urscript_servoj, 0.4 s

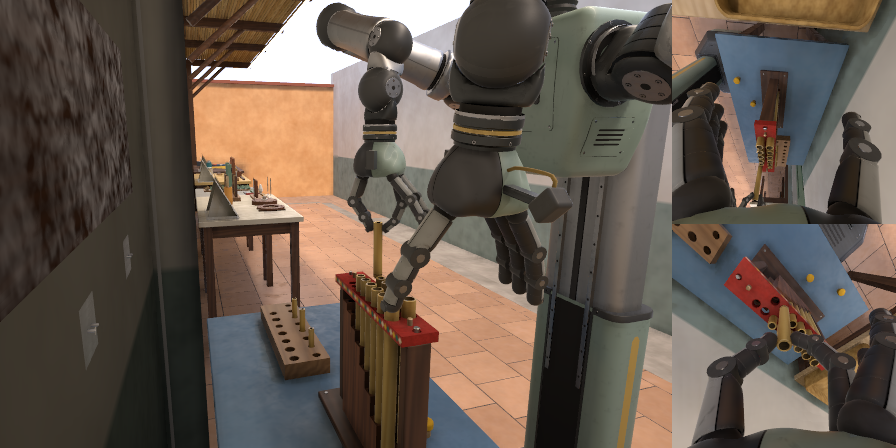R joints 113 12 -107 115 -69 15 52, 413 2 411, 0 1 -100, -77 63 1, 12, tips 0 -16 145, 23 90 139, 0 14 146, -23 90 138. L joints 127 64 -131 110 -72 20 -47, 475 356 415, -1 -17 -99, 100 -1 -1, 126, tips 0 76 145, 23 -74 147, 0 -74 147, -23 -74 147. Torso joints 886. Base. Camera 728 721 567, -30 -93 -20, -95 31 0
servoj([1.9640, 0.2106, -1.8595, 2.0136, -1.2094, 0.2549, 0.9115]) # right
rq_move(231) # right
set_thumb([0.000, -0.016, 0.145]) # right
set_index([0.023, 0.090, 0.139]) # right
set_middle([0.000, 0.014, 0.146]) # right
set_ring([-0.023, 0.090, 0.138]) # right
servoj([2.2200, 1.1098, -2.2820, 1.9138, -1.2607, 0.3474, -0.8196]) # left
rq_move(0) # left
set_thumb([0.000, 0.076, 0.145]) # left
set_index([0.023, -0.074, 0.147]) # left
set_middle([0.000, -0.074, 0.147]) # left
set_ring([-0.023, -0.074, 0.147]) # left
set_torso([0.886])
set_base([0.000, 0.000, 0.0000])

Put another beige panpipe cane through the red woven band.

servoj([1.9553, 0.1949, -1.8669, 1.9987, -1.2094, 0.2424, 0.9182]) # right
rq_move(255) # right
set_thumb([0.000, -0.013, 0.144]) # right
set_middle([0.000, 0.009, 0.144]) # right
servoj([2.2195, 1.1107, -2.2829, 1.9113, -1.2603, 0.3482, -0.8231]) # left
set_base([0.000, 0.000, 0.0004])
